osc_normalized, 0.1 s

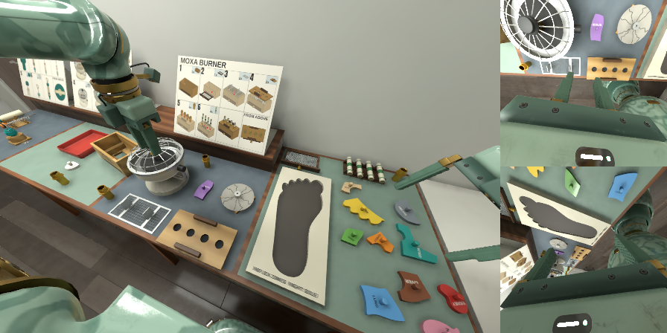R 410 -205 245, -6 46 -89, -83 -52 -21, 110. L 384 364 260, 0 2 -100, -20 -98 -2, 38. Base. Head 20 45. Camera 172 28 505, 67 25 -70, 35 -94 0

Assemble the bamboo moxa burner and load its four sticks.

[0.026, 0.135, 0.045, 0.126, 0.138, -0.175, -1.00, 0.000, 0.000, 0.000, 0.000, 0.000, 0.000, 0.32, 0.000, 0.000, 0.000, 0.000, 0.000]
